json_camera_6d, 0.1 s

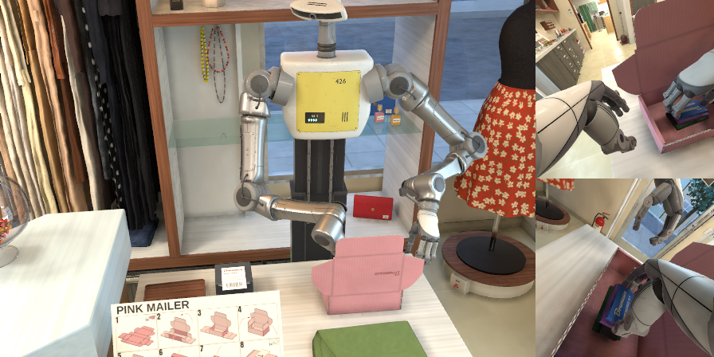R 292 332 1692, 3 89 45, 100 -3 -1, 69, tips 12 8 134, 25 92 135, 7 93 135, -11 88 132. L 462 244 1686, -32 86 40, -14 -46 87, 49, tips 13 -18 134, 25 -84 135, 7 -84 135, -12 -85 132. Base. Camera 1118, -3 -89 -45
{"right": {"position": [0.292, 0.332, 1.692], "rotation": [-0.009, -0.448, 0.894, 1.000, -0.031, -0.005], "gripper": 0.069, "thumb": [0.012, 0.008, 0.134], "index": [0.025, 0.092, 0.135], "middle": [0.007, 0.093, 0.135], "ring": [-0.011, 0.088, 0.132]}, "left": {"position": [0.462, 0.244, 1.686], "rotation": [-0.938, -0.220, -0.269, -0.142, -0.465, 0.874], "gripper": 0.049, "thumb": [0.013, -0.018, 0.134], "index": [0.025, -0.084, 0.135], "middle": [0.007, -0.084, 0.135], "ring": [-0.012, -0.085, 0.132]}, "base": [0.000, 0.000, 0.000]}

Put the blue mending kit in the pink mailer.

{"right": {"position": [0.293, 0.331, 1.692], "rotation": [-0.009, -0.445, 0.895, 1.000, -0.030, -0.005], "gripper": 0.054, "thumb": [0.012, 0.037, 0.131], "index": [0.023, 0.076, 0.134], "middle": [0.007, 0.083, 0.134], "ring": [-0.011, 0.085, 0.132]}, "left": {"position": [0.462, 0.244, 1.686], "rotation": [-0.938, -0.219, -0.269, -0.142, -0.464, 0.874], "gripper": 0.050, "thumb": [0.013, -0.019, 0.134], "index": [0.025, -0.084, 0.135], "middle": [0.007, -0.083, 0.135], "ring": [-0.012, -0.085, 0.132]}, "base": [0.000, 0.000, 0.000]}
